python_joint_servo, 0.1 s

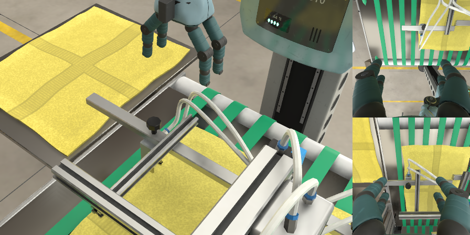R joints 139 0 -127 50 -32 100 129, 507 -37 272, 1 0 -100, 0 100 0, 97, tips 19 -56 132, 19 57 132, -19 57 132, -19 -57 132. L joints -17 147 31 59 138 -115 95, 432 371 368, 0 0 -100, 0 -100 0, 112, tips 19 66 131, 19 -66 131, -19 -66 131, -19 66 131. Torso joints 593. Camera 972 289 699, -58 -41 -70, -60 80 3
right.servo_j([2.423, -0.006, -2.216, 0.871, -0.564, 1.739, 2.246])
right.gripper.move(0.097)
right.move_thumb(0.019, -0.056, 0.132)
right.move_index(0.019, 0.057, 0.132)
right.move_middle(-0.019, 0.057, 0.132)
right.move_ring(-0.019, -0.057, 0.132)
left.servo_j([-0.297, 2.558, 0.540, 1.026, 2.411, -2.012, 1.662])
left.gripper.move(0.112)
left.move_thumb(0.019, 0.066, 0.131)
left.move_index(0.019, -0.066, 0.131)
left.move_middle(-0.019, -0.066, 0.131)
left.move_ring(-0.019, 0.066, 0.131)
torso.move(0.593)

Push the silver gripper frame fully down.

right.servo_j([2.362, -0.042, -2.221, 0.761, -0.587, 1.704, 2.204])
right.gripper.move(0.080)
right.move_thumb(0.019, -0.045, 0.131)
right.move_index(0.019, 0.047, 0.131)
right.move_middle(-0.019, 0.047, 0.131)
right.move_ring(-0.019, -0.047, 0.131)
left.servo_j([-0.298, 2.559, 0.541, 1.024, 2.411, -2.012, 1.662])
